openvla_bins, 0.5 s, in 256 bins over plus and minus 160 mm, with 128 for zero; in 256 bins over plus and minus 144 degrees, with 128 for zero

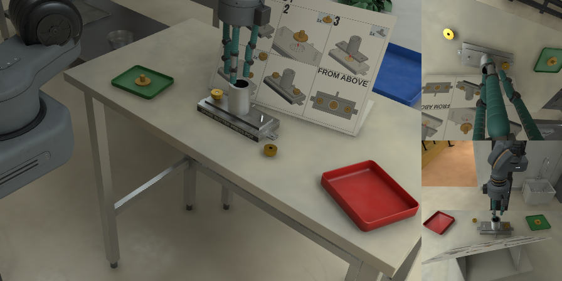R 59 -162 1168, -4 79 61, -96 13 -24, 38. Base. Camera 722, 4 -79 -61

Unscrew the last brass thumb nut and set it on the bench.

101 106 163 126 162 154 75 128 128 128
